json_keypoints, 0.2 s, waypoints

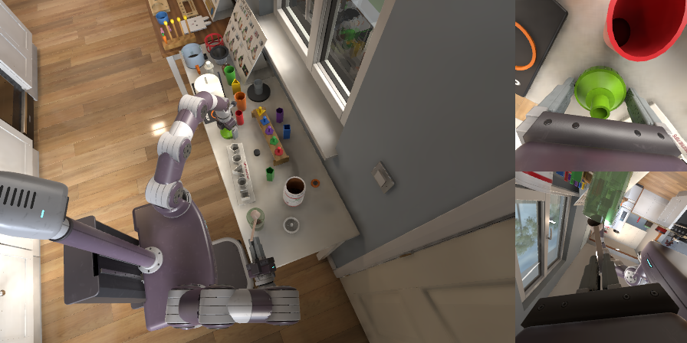R 308 -40 187, 4 99 11, -85 9 -53, 11. L 350 586 14, 0 0 -100, 53 -85 0, 94. Base. Camera 307 -255 1228, 9 42 -90, 95 -30 -5
{"right": {"points": [303.4, -158.8, 174.3, 321.2, -41.0, 195.3, 295.2, -38.2, 179.2]}, "left": {"points": [349.8, 585.4, 134.4, 380.2, 537.5, 14.3, 320.1, 634.0, 14.4]}, "base": [0.0, 0.0, 0.000]}

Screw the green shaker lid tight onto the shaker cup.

{"right": {"points": [303.5, -158.6, 174.4, 317.0, -40.4, 193.0, 300.0, -38.5, 182.4]}, "left": {"points": [349.8, 586.3, 135.2, 380.2, 537.9, 15.4, 319.3, 633.8, 15.0]}, "base": [-0.2, 0.1, 0.000]}
